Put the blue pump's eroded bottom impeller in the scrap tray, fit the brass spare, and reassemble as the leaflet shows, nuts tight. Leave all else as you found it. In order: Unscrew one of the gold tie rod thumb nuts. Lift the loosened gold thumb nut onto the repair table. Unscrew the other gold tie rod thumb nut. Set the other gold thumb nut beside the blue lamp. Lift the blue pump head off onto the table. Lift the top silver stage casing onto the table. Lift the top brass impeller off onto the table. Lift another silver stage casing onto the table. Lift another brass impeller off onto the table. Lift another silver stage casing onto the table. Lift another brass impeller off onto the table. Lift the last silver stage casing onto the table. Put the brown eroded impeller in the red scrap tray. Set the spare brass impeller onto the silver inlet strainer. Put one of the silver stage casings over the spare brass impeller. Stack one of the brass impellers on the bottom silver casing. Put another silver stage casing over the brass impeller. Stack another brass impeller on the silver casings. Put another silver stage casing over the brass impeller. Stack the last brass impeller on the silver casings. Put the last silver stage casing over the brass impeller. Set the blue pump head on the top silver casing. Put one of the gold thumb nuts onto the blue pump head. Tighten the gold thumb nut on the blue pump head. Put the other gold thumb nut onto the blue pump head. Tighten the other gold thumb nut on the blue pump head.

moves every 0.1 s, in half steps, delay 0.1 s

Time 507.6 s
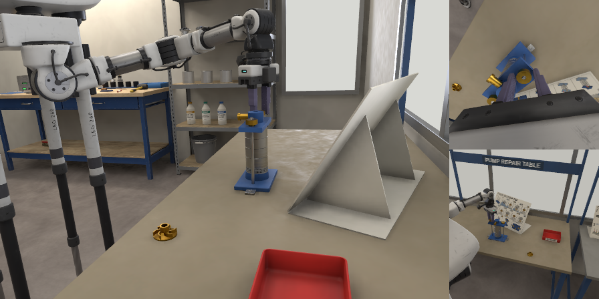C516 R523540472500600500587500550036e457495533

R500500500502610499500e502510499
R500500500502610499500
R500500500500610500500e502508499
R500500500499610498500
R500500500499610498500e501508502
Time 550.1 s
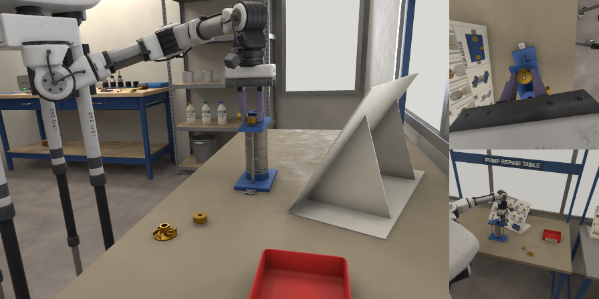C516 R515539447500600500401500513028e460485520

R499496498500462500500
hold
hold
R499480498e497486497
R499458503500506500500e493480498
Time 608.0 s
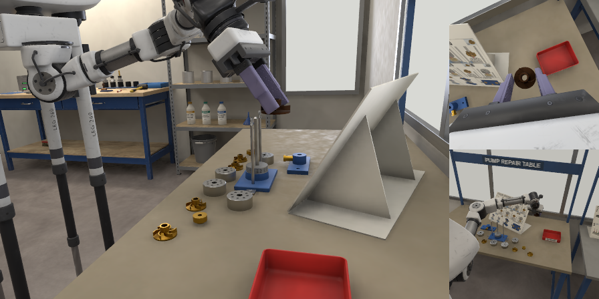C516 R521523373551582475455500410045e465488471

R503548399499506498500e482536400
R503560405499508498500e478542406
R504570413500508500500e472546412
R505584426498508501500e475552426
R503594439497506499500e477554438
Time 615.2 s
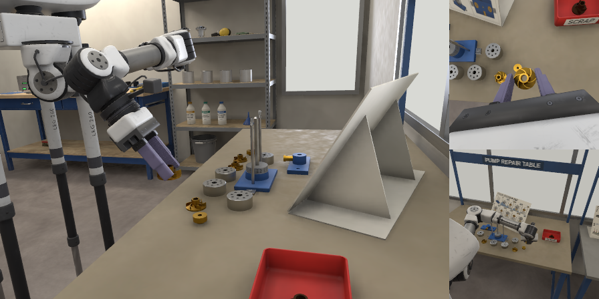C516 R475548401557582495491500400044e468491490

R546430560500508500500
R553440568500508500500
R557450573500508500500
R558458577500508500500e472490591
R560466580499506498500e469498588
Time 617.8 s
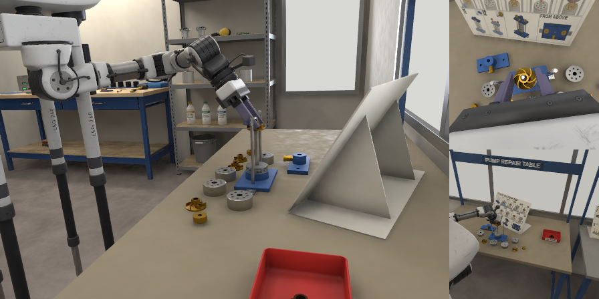C516 R520550459555582483471500404044e447507549

R500582500
R500572500
R498558501
R498542501
R499528498500500500512
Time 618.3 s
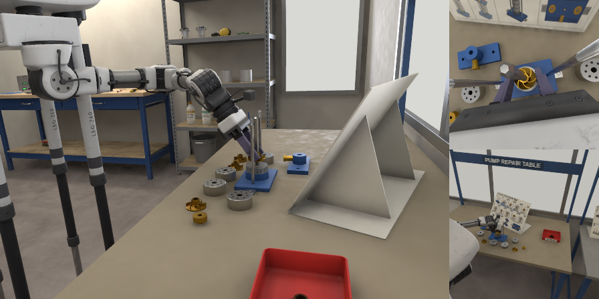C516 R520568459555582483471500404044e446517550

R500514500
R500504500
hold
hold
hold
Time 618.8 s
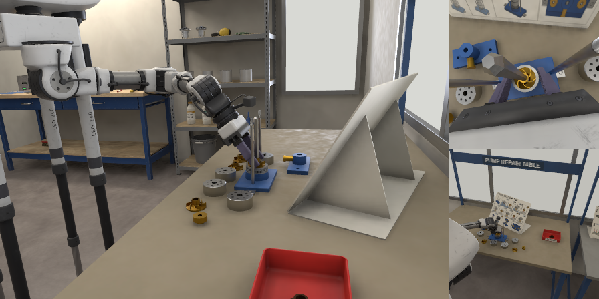C516 R520570458555582483471500404056e447518549

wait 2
R469488509
R437476519500500500516
R421482523
R421502523
R433526521e462506531
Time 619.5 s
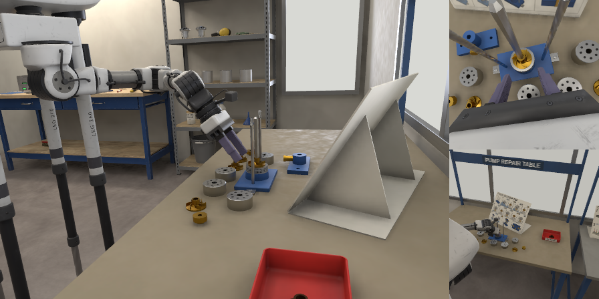C516 R505567463555582483471500404056e438517557

R451540516
R473528508
R490510502
hold
hold
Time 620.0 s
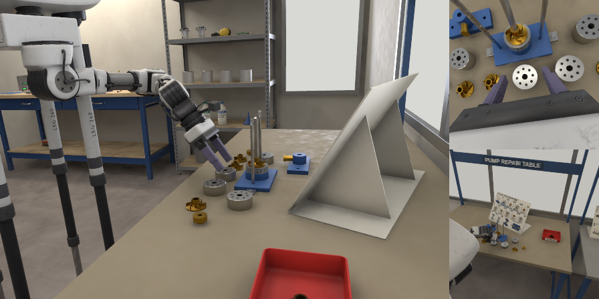C516 R498573465555582483471500404072e434519561

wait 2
R501516502502500499500
R501532502
R500538500
R500534500
R500520500
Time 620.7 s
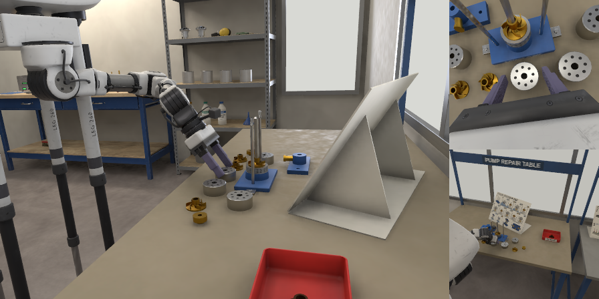C516 R498579466555582484471500404072e434523560

hold
hold
R500500500500500500476
hold
hold
hold
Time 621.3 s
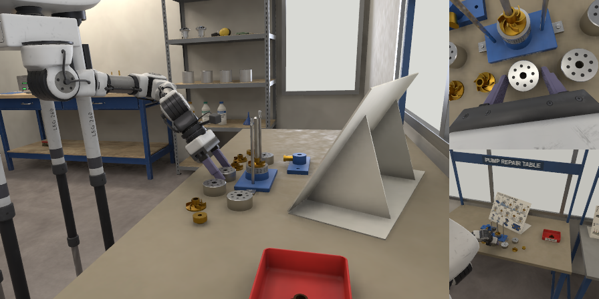C516 R498580466555582484471500404058e434523560

hold
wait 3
R500472500
R500440500
R500414500
R498400501
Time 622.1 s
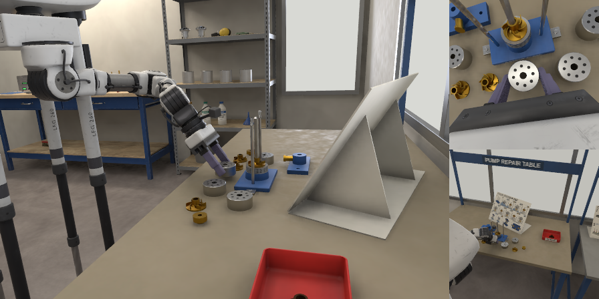C516 R498572466555582484471500404057e435516560

R498396501
R500396500
R502396499
R508398497
R524408491
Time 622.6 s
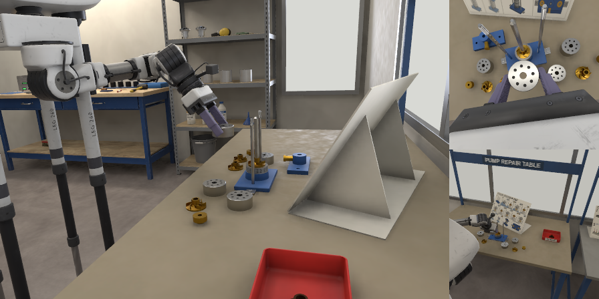C516 R498544466555582484471501404057e435501560

R546424485
R571458478e539480462
R586490474e546496457
R575514479e538506465
R550522486e524510478
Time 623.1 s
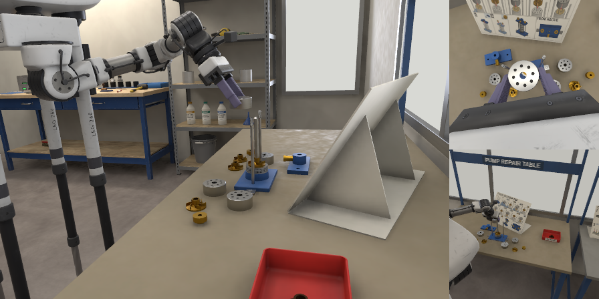C516 R515531460555582484471500404057e444497550

R523516494e511506490
R508506497
R501500502500500500500
hold
R500502500
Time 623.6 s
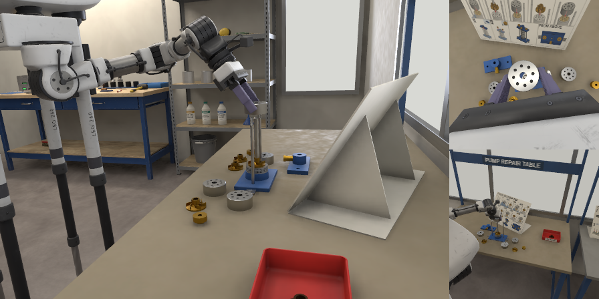C516 R519534459555582484471501404057e446498549

R500520500
R500540500
R498544501
R498538501
R498538501
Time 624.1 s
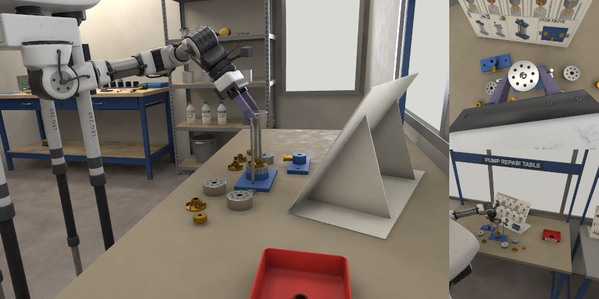C516 R519542459555582484471501404057e446502549

R500548500
R500566500
R499580498e501538502
R500578500e501536502
R498566501
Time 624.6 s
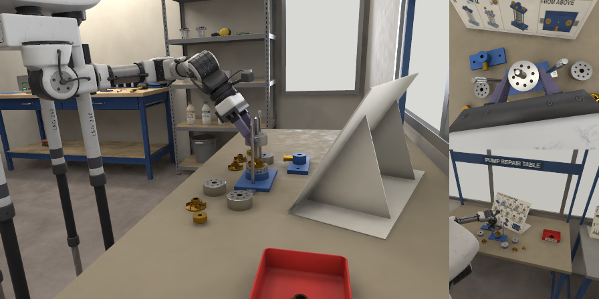C516 R519560459555582484471500404057e446512550

R498548501
R499532498500500500510
R500516500500500500509
hold
hold
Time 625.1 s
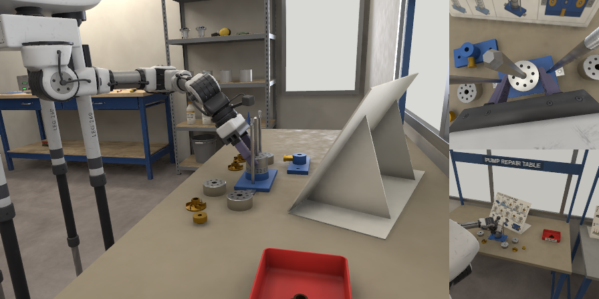C516 R519569459555582484471500404065e446516550

hold
hold
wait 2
R473488508
R447480519
R443488547
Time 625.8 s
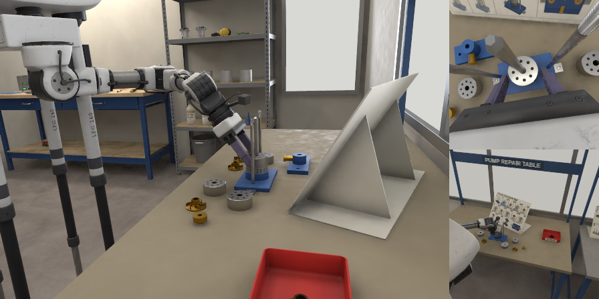C516 R513567461555582484471500404066e443515553

R452506571500500500494
R471522588
R489532591
R497532578
R498524558
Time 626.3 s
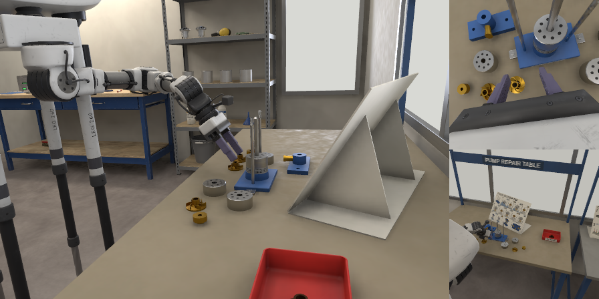C516 R506572482555582484471500404060e424518567

R499514532
hold
hold
hold
R500514500
R500528500
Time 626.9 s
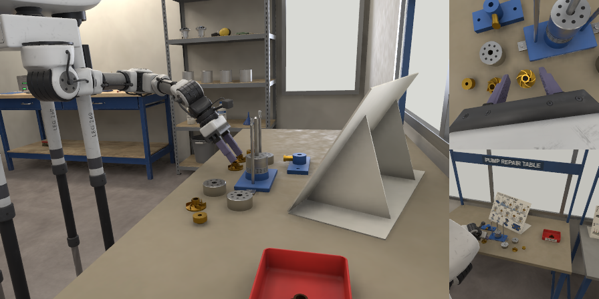C516 R506574486555582484471500404060e421519569

R500532500
R500528500
R500518500
hold
hold
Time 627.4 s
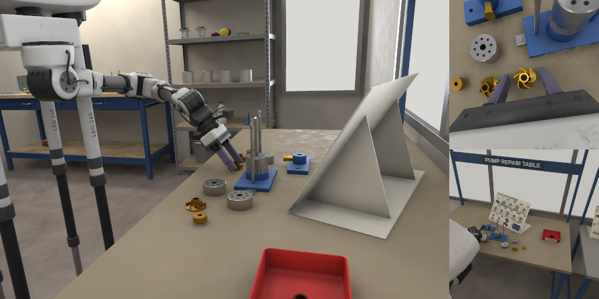C516 R506581486555582484471500404060e421522569

R500498500500500500474
hold
hold
hold
hold
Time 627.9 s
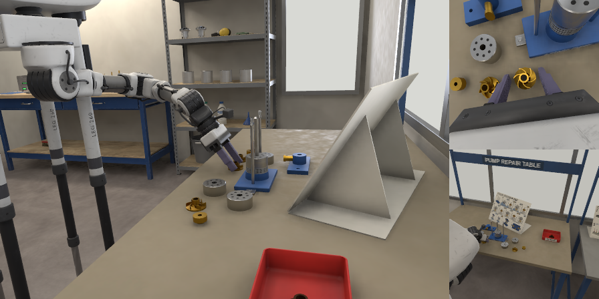C516 R506581486555582484471500404046e421522569

hold
hold
hold
R500468500
R500434500
R498410501
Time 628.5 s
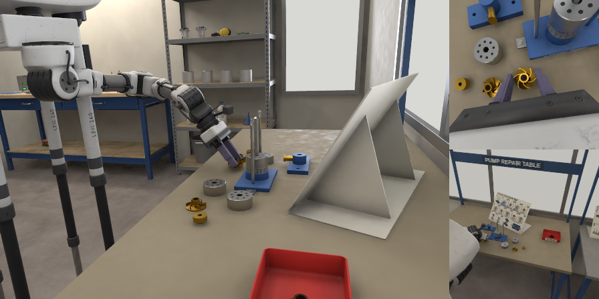C516 R506574486555582484471500404045e421518569

R500396500
R501390497
R502392493e502432495
R506394483
R515398471
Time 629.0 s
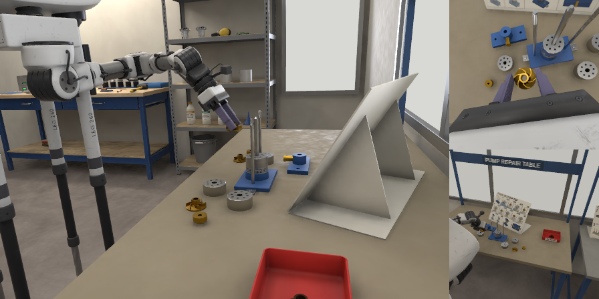C516 R507545485555582484471500404045e422500568

R526416450
R536436429e565456450
R545466413e577468437
R548494410e578484433
R539516426e561498446
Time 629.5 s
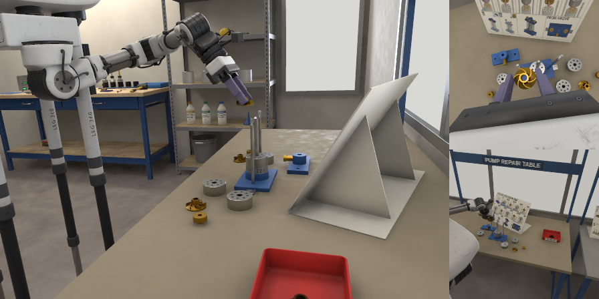C516 R517531465555582484471501404045e440491553

R526522450e540506464
R513518476e519508482
Re505506496
hold
hold
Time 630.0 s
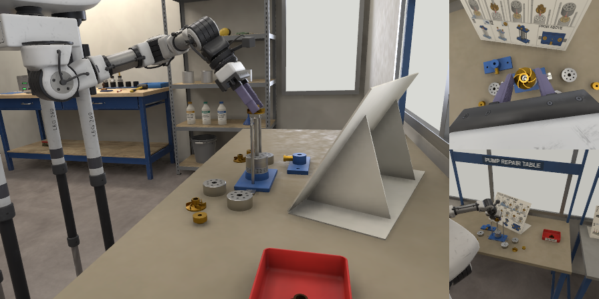C516 R520535459555582484471501404045e445492548

hold
hold
R500512500498500501500
R500526500
R500538500
R498546501e501518504
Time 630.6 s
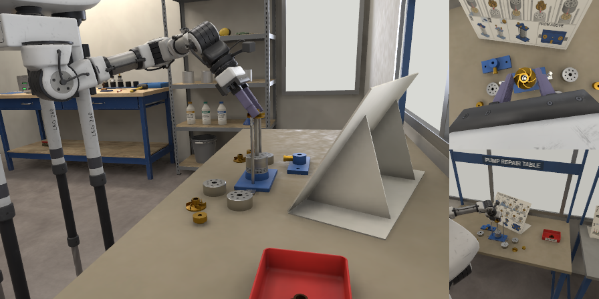C516 R520540459555582483471500404045e445495549

R500564500e503526503
R500578500e505536502
R499580498
R500568500
R498548501
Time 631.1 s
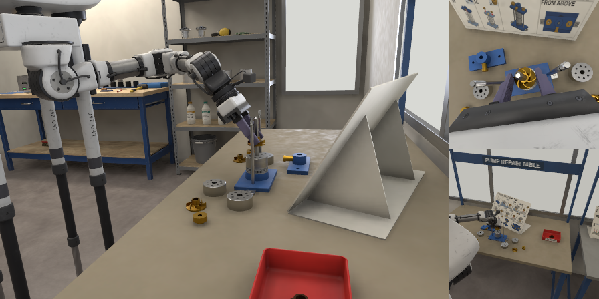C516 R520559459555582483471500404045e447504549

R498532501500500500511
R500514500
hold
hold
hold
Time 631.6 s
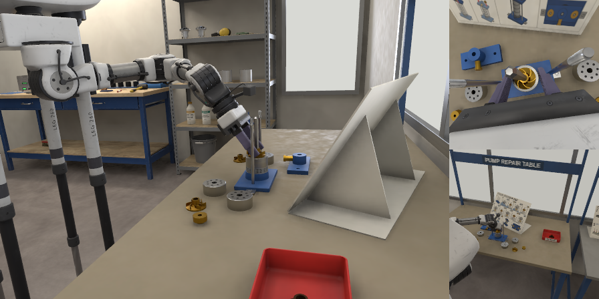C516 R520563459555582483471500404056e447507549

hold
R469488509
R438480512500500500516
R420494491
R416520463
R422542439
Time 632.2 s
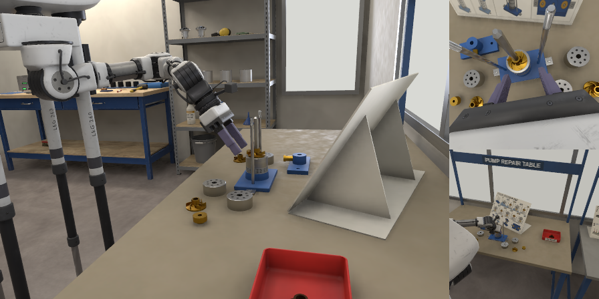C516 R504563457555582483471500404072e444506552

R434550431
R446544439
R459534453e533516458
R478518474
R493506492
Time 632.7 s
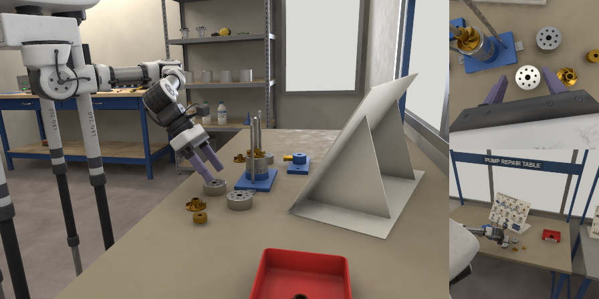C516 R491572443555582483471500404072e452512543

hold
hold
R500516500
R500532500
R502538499
R502532499
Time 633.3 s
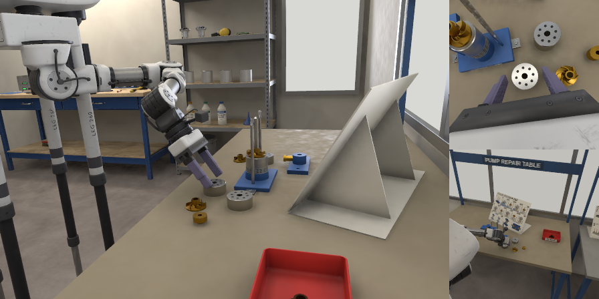C516 R491577443555582483471500404072e453515542

R500518500
hold
hold
R499502498500500500476
hold
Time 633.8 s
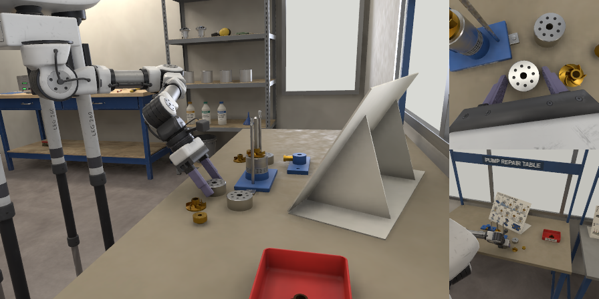C516 R491580443555582483471500404072e453516542

R500500500
hold
hold
hold
hold
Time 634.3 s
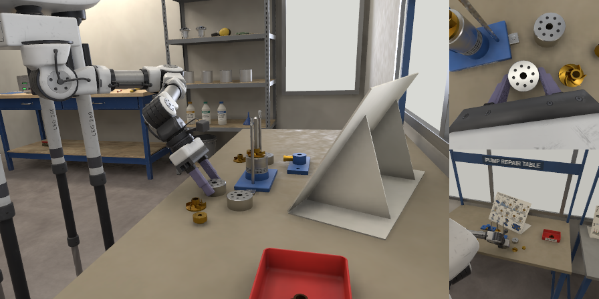C516 R491581443555582483471500404057e453516542

hold
R500472500
R500442500
R501418502
R503404503
R506398504
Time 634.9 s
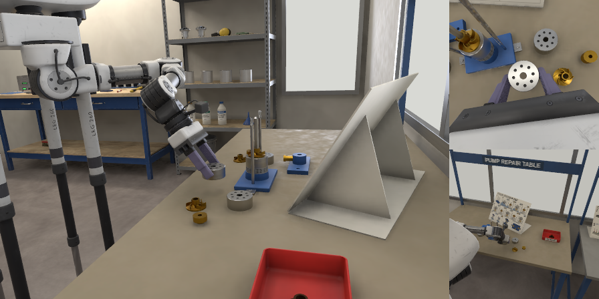C516 R491564443555582483471500404057e452507543

R511398507
R516400509
R521402511
R530408519
R541414525e482464509
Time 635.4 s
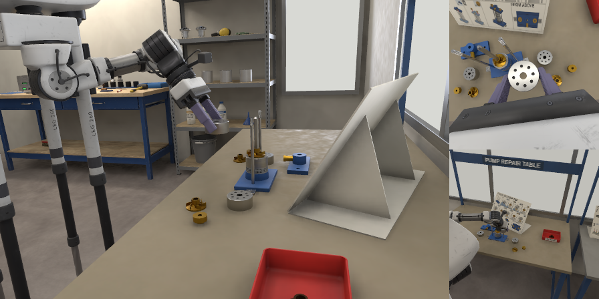C516 R496537446555582483471500404057e448494545

R557432534e483476511
R571454542e487492511
R579486546e492512514
R579512546e497522510
R555532533
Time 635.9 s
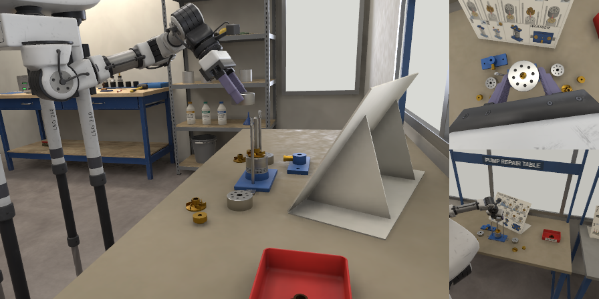C516 R515529457554582483471500404057e446494548

R528538519
R511524507
hold
R500500500
hold
R500504500
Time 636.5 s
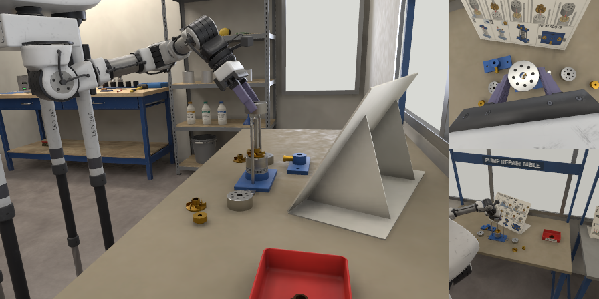C516 R520534459555582483471500404057e446497549

R497520499
R497536499
R500538500
R500534500
R498530501
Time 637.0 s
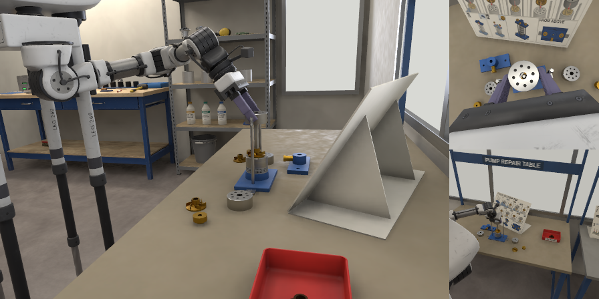C516 R519542459555582483471500404057e446502549

R498534501e499508503
R500550500e501520502
R500564500e504532499
R497564499
R497552499
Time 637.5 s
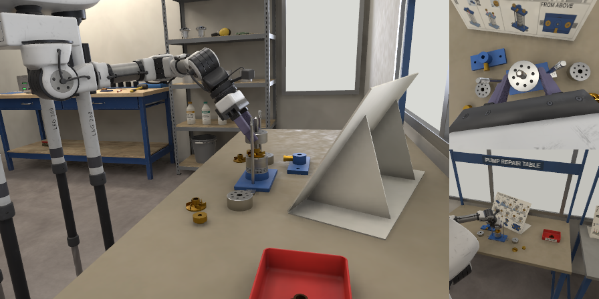C516 R519557459555582483471500404057e446508550

R498538501
R500526500500500500510
R500514500500500500509
hold
hold
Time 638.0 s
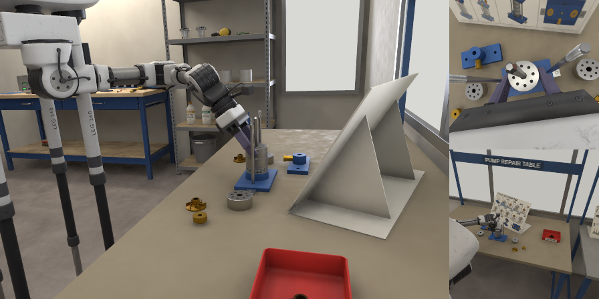C516 R519563459555582483471500404066e446512550

hold
hold
R471488509
R444476523500498500494
R445474554500492500500
R463482584500484500500
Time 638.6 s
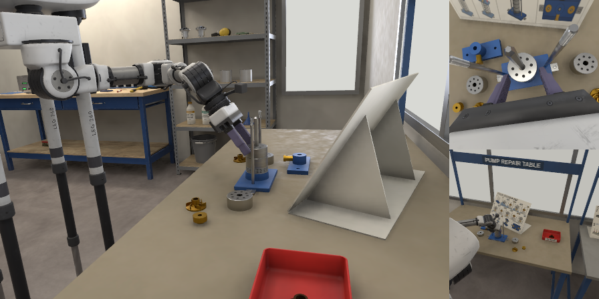C516 R512560462555582484472500404060e440510556

R484492602500476500500
R500502609501472502500e438492544
R507512611501470502500
R510520607501468502500
R509538599500466500500
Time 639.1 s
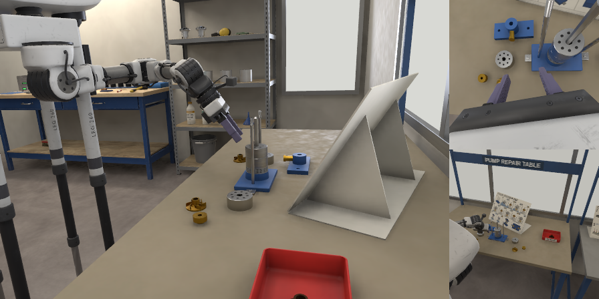C516 R510560491557582498496500400060e424510568

R507556587502464499500
R504562558502470499500
R502558529500478500500
R501534508
R500512500
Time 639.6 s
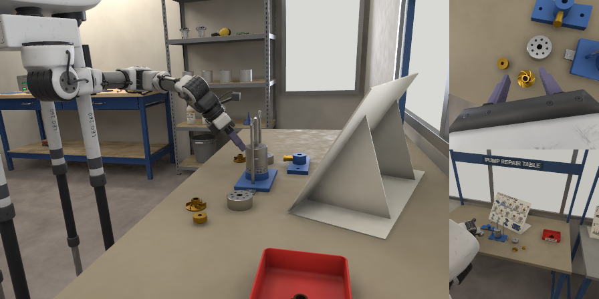C516 R511574507556582512522499403060e420518569

R500500500
hold
hold
hold
R500514500500498500500
R500528500
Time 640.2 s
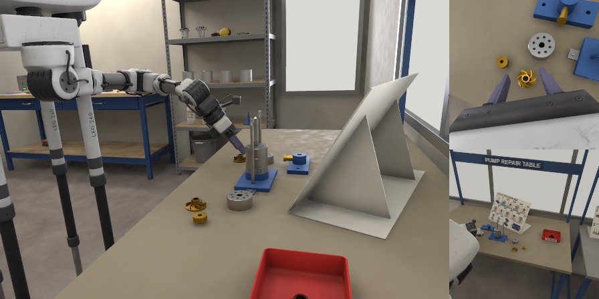C516 R511574507556582513523500403060e421519569

R500532500
R500528500
R500516500
R499506498
hold
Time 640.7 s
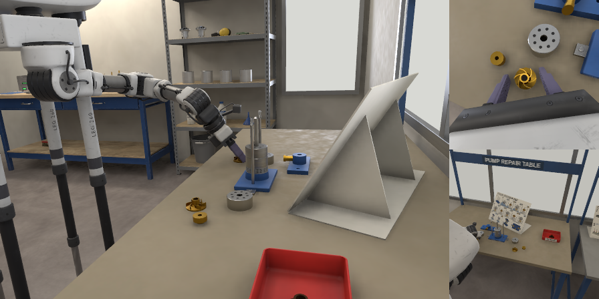C516 R511581507556582513523500403060e421522569

R500500500500500500474
hold
hold
hold
hold
hold
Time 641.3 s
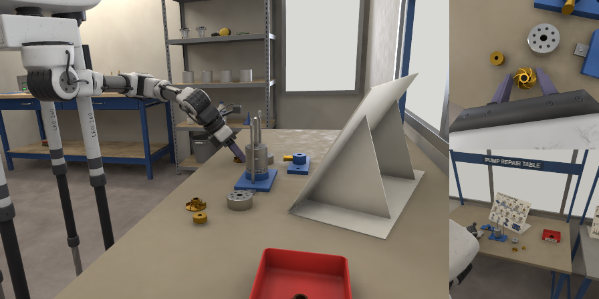C516 R511581507556582513523500403045e421522569

hold
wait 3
R499468498500504500500
R499432498500508500500
R500404496500512500500
R502392489500516500500
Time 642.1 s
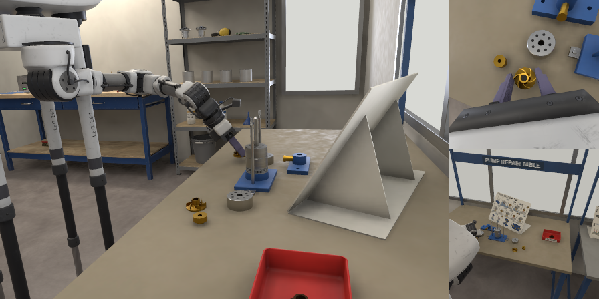C516 R511571507556582511519500402045e420515570

R503388480500518500500
R504390471500520500500
R508396459500520500500e518442485
R512404446500522500500e527446480
R515416431500522500500
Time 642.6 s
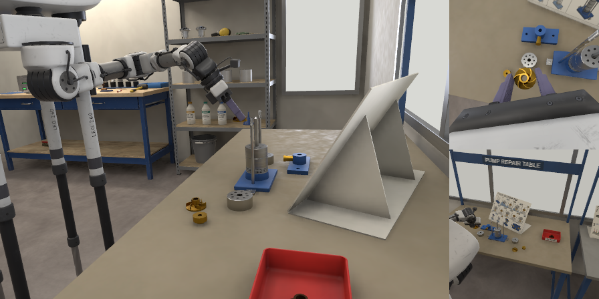C516 R513542498557582501502500400045e422499567

R517432415500522500500
R522450402500520500500
R521470396500520500500
R522490392499518498500e565486444
R521508396499518498500e560494444
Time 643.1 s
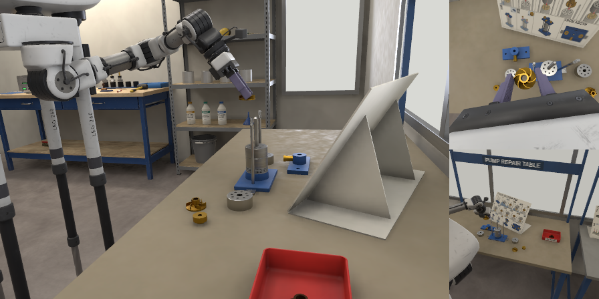C516 R518528473556582490482500402045e439492554

R515530424500516500500e545514460
R509542456500512500500e523522483
R504532482
R500510496499502498500
hold
